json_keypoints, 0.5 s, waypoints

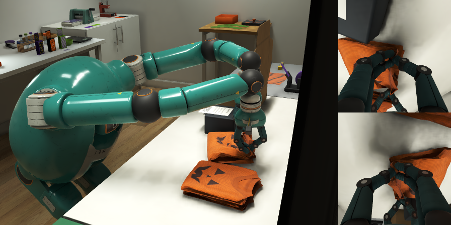R 642 75 834, -3 18 -98, -95 -31 -2, 0, tips 0 -5 141, 12 8 145, -12 8 145. L 588 205 836, 2 -4 -100, 90 43 0, 0, tips 0 4 142, 12 -8 145, -12 -7 145. Base. Camera 976 -997 1408, -46 80 -38, 87 49 -3
{"right": {"points": [645.9, 53.4, 951.6, 651.3, 78.5, 834.0, 632.2, 72.3, 833.5], "thumb": [0.0, -5.1, 141.4], "index": [11.5, 7.8, 144.6], "middle": [-11.5, 7.6, 144.7]}, "left": {"points": [586.0, 209.4, 956.0, 596.8, 209.0, 836.1, 578.8, 200.4, 836.1], "thumb": [0.0, 3.9, 141.6], "index": [11.5, -8.4, 145.0], "middle": [-11.5, -7.1, 144.6]}, "base": [0.0, 0.0, 0.000]}

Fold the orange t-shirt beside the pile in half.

{"right": {"points": [645.3, 52.6, 947.7, 652.1, 78.5, 830.3, 633.1, 72.4, 829.5], "thumb": [0.0, 15.1, 128.9], "index": [11.5, -10.7, 135.3], "middle": [-11.5, -11.0, 135.4]}, "left": {"points": [586.0, 210.3, 952.1, 598.2, 209.8, 832.3, 580.1, 201.1, 832.2], "thumb": [0.0, -17.0, 128.5], "index": [11.5, 11.4, 134.9], "middle": [-11.5, 10.2, 135.0]}, "base": [-0.5, 0.0, 0.000]}
